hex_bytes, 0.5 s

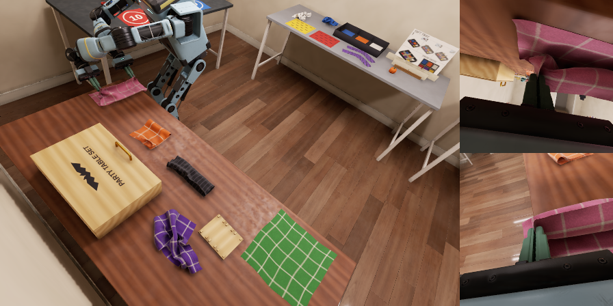R -409 947 1275, 64 51 -58, -67 0 -74, 2. L -548 944 1118, 64 51 -58, 67 0 74, 2. Base. Camera 1005, 15 76 63, 98 -19 0

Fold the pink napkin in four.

7CF8067F37FB81C7FAFD98337FA7F08007F67FCFFF800800800
